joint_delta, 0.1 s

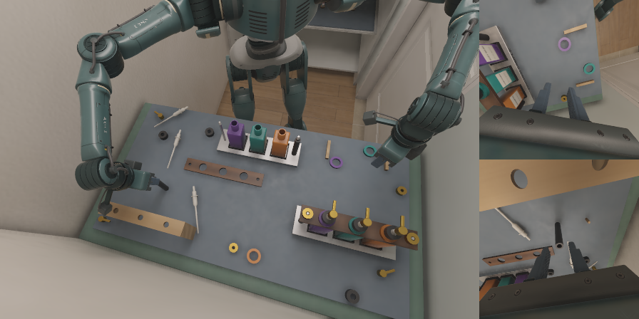R joints 104 56 -117 60 -69 95 23, 483 -468 139, -24 10 -97, -38 -93 0, 36. L joints 110 27 -116 73 112 -80 76, 560 180 180, 0 0 -100, -60 80 0, 32. Torso joints 427. Base. Camera 756 -176 783, -40 -2 -91, 16 98 -9

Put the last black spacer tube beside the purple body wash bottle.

R486508499517498481507500 B500500500
